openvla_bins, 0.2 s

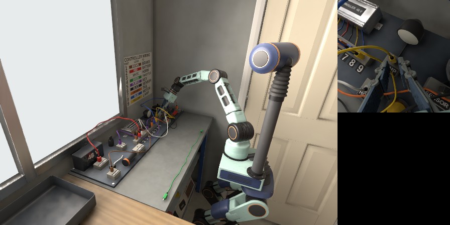R -73 0 1498, -56 82 12, -39 -38 84, 22. Base. Camera 678, 3 -91 -40

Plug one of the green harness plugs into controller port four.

137 111 124 129 128 125 41 128 128 128
